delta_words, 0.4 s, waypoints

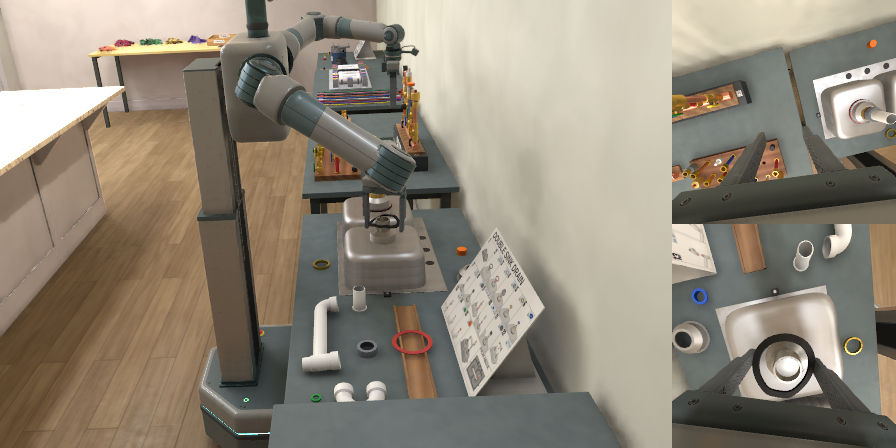R 121 813 1743, 0 100 0, -94 0 33, 103. L 204 558 2350, 0 100 0, -10 0 -99, 67. Base. Camera 984, -2 42 91, 100 4 0

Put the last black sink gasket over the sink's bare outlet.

R left 4 away 6 tipaway 0 L right 0 B500500500
